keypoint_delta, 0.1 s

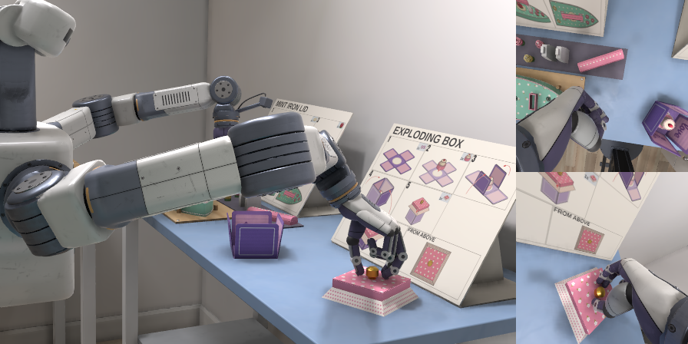R 215 382 1175, 0 100 0, 100 0 -9, 29, tips 15 25 124, 24 69 126, 6 69 125, -10 40 66, -22 39 60. L -57 324 1605, -15 65 -75, -30 -75 -59, 0, tips 21 -44 81, 18 -47 124, 6 -44 74, -10 -40 66, -22 -38 59. Base. Camera 434, 1 18 98, 100 -4 0

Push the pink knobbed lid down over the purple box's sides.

R500500500508500499492500501t500505500i500489500m500489500r500500500l500500500 Lt500500500i500500500m500500500r500500500l500500500
